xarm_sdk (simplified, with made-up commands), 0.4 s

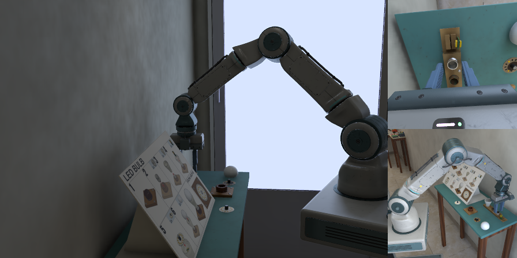R 623 71 802, -1 0 -100, -92 -40 1, 37. Camera -215 1297 1276, 54 -81 -22, -84 -55 -3
arm.set_servo_cartesian([623.4, 70.6, 801.8, 179.5, -0.1, -66.2])
arm.set_gripper_position(286)

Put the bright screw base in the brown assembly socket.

arm.set_servo_cartesian([622.6, 71.2, 789.7, 179.6, -0.1, -66.2])
